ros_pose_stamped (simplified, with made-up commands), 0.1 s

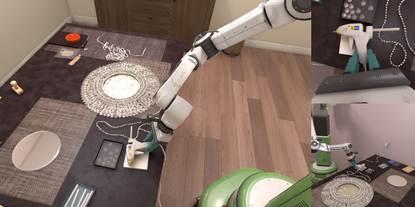R 368 477 753, 10 46 -88, 97 -25 -2, 29. Camera -20 673 1496, 58 -32 -75, -44 -90 4
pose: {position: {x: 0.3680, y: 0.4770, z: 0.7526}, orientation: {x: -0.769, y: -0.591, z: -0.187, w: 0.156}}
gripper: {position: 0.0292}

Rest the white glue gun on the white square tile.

pose: {position: {x: 0.3681, y: 0.4771, z: 0.7433}, orientation: {x: -0.769, y: -0.591, z: -0.188, w: 0.157}}
gripper: {position: 0.0000}
